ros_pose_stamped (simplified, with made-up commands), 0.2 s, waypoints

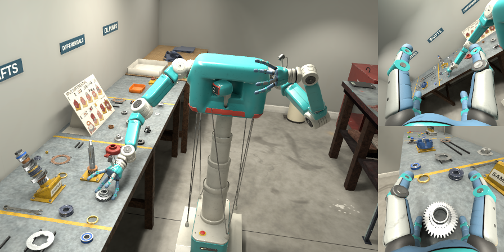R 660 -508 55, 86 -32 -39, -50 -57 -65, 125, tips 0 -70 123, 71 0 123, 0 68 124, -69 0 124. L 415 117 566, 2 -99 -14, -99 -4 12, 126, tips 0 73 123, 73 0 123, 0 -73 123, -73 0 123. Base. Camera 1787 -7 957, -90 -10 -43, -14 99 6
right_pose: {position: {x: 0.6596, y: -0.5080, z: 0.0547}, orientation: {x: -0.702, y: 0.450, z: -0.539, w: 0.119}}
right_gripper: {position: 0.1255}
right_thumb: {thumb_x: 0.0000, thumb_y: -0.0705, thumb_z: 0.1231}
right_index: {index_x: 0.0710, index_y: 0.0000, index_z: 0.1231}
right_middle: {middle_x: 0.0000, middle_y: 0.0684, middle_z: 0.1237}
right_ring: {ring_x: -0.0687, ring_y: 0.0000, ring_z: 0.1236}
left_pose: {position: {x: 0.4149, y: 0.1172, z: 0.5662}, orientation: {x: 0.571, y: -0.495, z: 0.440, w: 0.485}}
left_gripper: {position: 0.1261}
left_thumb: {thumb_x: 0.0000, thumb_y: 0.0727, thumb_z: 0.1231}
left_index: {index_x: 0.0728, index_y: 0.0000, index_z: 0.1231}
left_middle: {middle_x: 0.0000, middle_y: -0.0728, middle_z: 0.1231}
left_ring: {ring_x: -0.0728, ring_y: 0.0000, ring_z: 0.1231}
base: {forward: 0.0000, left: 0.0000, turn_left: 0.000}

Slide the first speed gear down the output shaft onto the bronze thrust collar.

right_pose: {position: {x: 0.6580, y: -0.5089, z: 0.0488}, orientation: {x: -0.701, y: 0.447, z: -0.542, w: 0.123}}
right_gripper: {position: 0.1227}
right_thumb: {thumb_x: 0.0000, thumb_y: -0.0655, thumb_z: 0.1231}
right_index: {index_x: 0.0670, index_y: 0.0000, index_z: 0.1231}
right_middle: {middle_x: 0.0000, middle_y: 0.0661, middle_z: 0.1228}
right_ring: {ring_x: -0.0664, ring_y: 0.0000, ring_z: 0.1226}
left_pose: {position: {x: 0.4165, y: 0.1151, z: 0.5649}, orientation: {x: 0.572, y: -0.495, z: 0.439, w: 0.485}}
